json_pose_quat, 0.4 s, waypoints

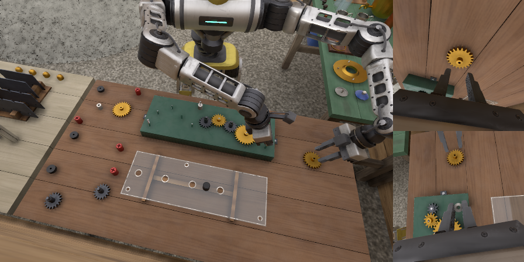R 466 192 955, 1 51 -86, 100 -3 0, 16. L 486 388 902, 0 -43 -90, 100 0 0, 34. Base. Camera 809 -50 1559, -51 0 -86, -4 100 2
{"right": {"position": [0.466, 0.192, 0.955], "rotation": [0.186, -0.691, -0.673, -0.188], "gripper": 0.016}, "left": {"position": [0.486, 0.388, 0.902], "rotation": [0.154, 0.691, 0.689, -0.154], "gripper": 0.034}, "base": [0.000, 0.000, 0.000]}

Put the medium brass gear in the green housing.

{"right": {"position": [0.463, 0.200, 0.953], "rotation": [0.189, -0.682, -0.680, -0.190], "gripper": 0.000}, "left": {"position": [0.486, 0.387, 0.903], "rotation": [0.154, 0.691, 0.689, -0.153]}}
